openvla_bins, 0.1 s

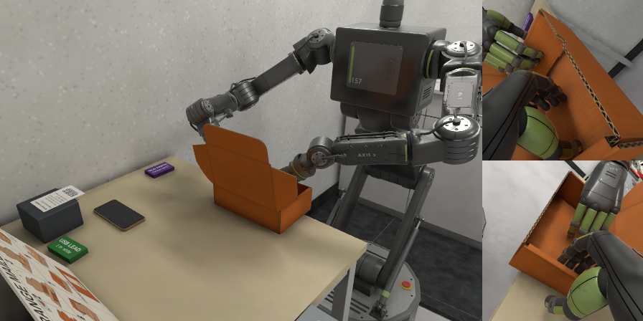R -27 56 1134, 3 90 44, 75 27 -61, 47, tips 15 17 125, 21 79 125, 4 79 126, -12 78 122, -27 80 109. L 86 131 1043, -23 95 22, 73 32 -60, 59, tips 15 -10 125, 21 -83 126, 4 -84 126, -12 -85 122, -27 -86 109. Base. Camera 1402, -2 -90 -44

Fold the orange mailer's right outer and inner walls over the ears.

128 131 129 128 128 128 113 128 128 128 128 128 128 128 128 128 128 131 128 128 128 128 128 128 128 128 128 128 163 128 128 128 128 128 128 128 128 128 128 128 128 128 128 128 128 128 128
